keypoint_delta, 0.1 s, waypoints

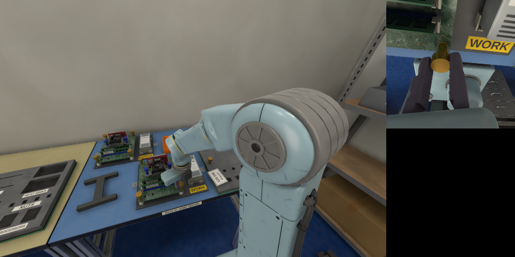R -41 480 361, 0 100 0, 81 0 58, 22. Camera 527, 0 53 85, 100 0 0

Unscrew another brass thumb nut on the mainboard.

R499500501508500500490500502
